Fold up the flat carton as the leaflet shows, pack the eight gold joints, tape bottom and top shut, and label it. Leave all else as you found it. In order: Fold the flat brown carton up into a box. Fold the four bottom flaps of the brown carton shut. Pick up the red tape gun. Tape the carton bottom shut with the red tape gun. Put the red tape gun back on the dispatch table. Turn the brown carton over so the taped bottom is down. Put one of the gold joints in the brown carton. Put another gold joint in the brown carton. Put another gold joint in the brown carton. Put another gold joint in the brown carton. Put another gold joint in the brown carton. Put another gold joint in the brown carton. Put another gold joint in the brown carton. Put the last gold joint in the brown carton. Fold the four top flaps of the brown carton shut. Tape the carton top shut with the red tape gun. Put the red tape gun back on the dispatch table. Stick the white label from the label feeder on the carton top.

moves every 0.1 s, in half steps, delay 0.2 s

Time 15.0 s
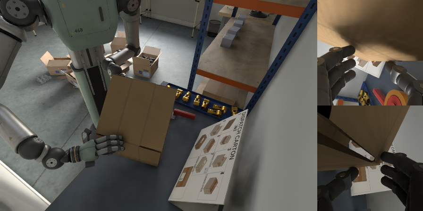C546 R466649336595510531516403482035t500474643i523527646m500527646r477527646e341609359 L482642400566514426466593487055t500541646i523468647m500468647r477468647e460641521

Rt500490502i500504500m500504500r500504500 Lt500503500
Rt500492501 Lt500501500
R501498502 L501498502t500499500
Lt500497500
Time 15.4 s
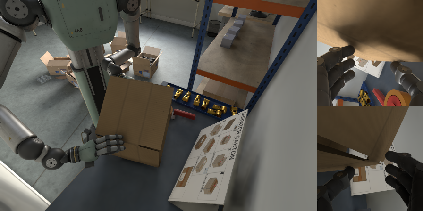C546 R466649336595510531516403482052t500463645i523533647m500533647r477533647e341609359 L482642400566514426466593487058t500543646i523467647m500467647r477467647e460641521

Lt500496500
Rt500499500 Lt500494500
Lt500494500
R501498504t500501500 L503510508t500494499
R500498507 L507528517t500495499
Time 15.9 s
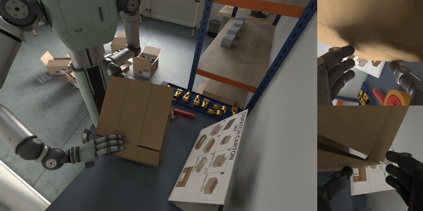C546 R466649335595510531516403481054t500462645i523533647m500533647r477533647e341608359 L482642400566514426466593487054t500539646i523467647m500467647r477467647e460641521

Rt500502500 L510552527t500496499
Rt500502500 L510574534
Rt500503499 L508582533
L506580527t500501500
